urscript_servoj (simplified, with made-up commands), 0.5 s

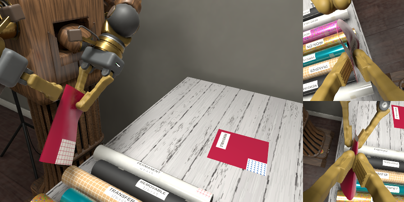R joints 139 65 42 94 -28 -73 -78, 448 -300 252, 0 71 -71, 100 0 0, 0. L joints 125 -14 50 75 5 -28 119, 448 -241 198, 0 -71 -71, -100 0 0, 2. Torso joints 344. Camera 825 -516 451, -50 72 -48, 81 58 1
right: servoj([2.4277, 1.1333, 0.7267, 1.6364, -0.4862, -1.2746, -1.3685])
right: rq_move(255)
left: servoj([2.1738, -0.2365, 0.8802, 1.3100, 0.0869, -0.4802, 2.0807])
left: rq_move(251)
set_torso([0.344])

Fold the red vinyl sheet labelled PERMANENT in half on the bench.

right: servoj([2.4119, 1.1238, 0.7239, 1.6698, -0.4866, -1.2271, -1.3627])
left: rq_move(255)
